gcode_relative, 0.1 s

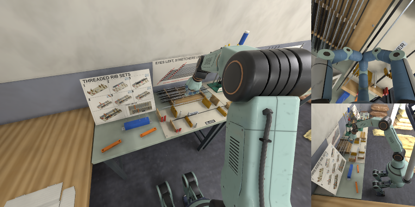R 557 -210 115, 26 0 -97, -97 -2 -26, 1, tips 0 -11 131, 7 4 132, -6 4 133. Base. Head -18 45. Camera 86 185 586, 67 -22 -71, -31 -95 0

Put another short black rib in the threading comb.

G91 G1 X-21.4 Y-1.2 Z0.1 A0.1 B0.5 C0.0 S0.1
